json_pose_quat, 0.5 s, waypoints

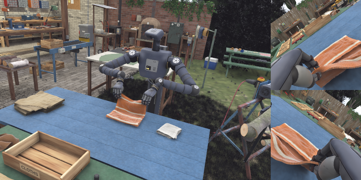R 532 -115 907, 26 19 -95, 94 19 30, 0, tips 17 35 123, 21 47 125, 5 44 124, -12 46 122, -28 49 109. L 531 106 914, 24 -18 -95, -95 16 -27, 1, tips 16 -42 123, 21 -59 125, 4 -58 124, -12 -54 122, -28 -56 109. Base. Camera 1919 585 1621, -86 -35 -38, -41 91 9
{"right": {"position": [0.532, -0.115, 0.907], "rotation": [0.042, 0.616, 0.770, 0.159], "gripper": 0.000, "thumb": [0.017, 0.035, 0.123], "index": [0.021, 0.047, 0.125], "middle": [0.005, 0.044, 0.124], "ring": [-0.012, 0.046, 0.122], "little": [-0.028, 0.049, 0.109]}, "left": {"position": [0.531, 0.106, 0.914], "rotation": [0.036, -0.630, 0.762, -0.147], "gripper": 0.001, "thumb": [0.016, -0.042, 0.123], "index": [0.021, -0.059, 0.125], "middle": [0.004, -0.058, 0.124], "ring": [-0.012, -0.054, 0.122], "little": [-0.028, -0.056, 0.109]}, "base": [0.000, 0.000, 0.000]}

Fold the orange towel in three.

{"right": {"position": [0.544, -0.115, 0.913], "rotation": [0.006, 0.626, 0.769, 0.129], "thumb": [0.020, 0.070, 0.104], "index": [0.018, 0.025, 0.112], "middle": [0.005, 0.035, 0.118]}, "left": {"position": [0.550, 0.108, 0.922], "rotation": [0.012, -0.637, 0.759, -0.131], "gripper": 0.000, "thumb": [0.018, -0.056, 0.117], "index": [0.020, -0.050, 0.122], "middle": [0.004, -0.054, 0.123], "little": [-0.028, -0.055, 0.109]}}
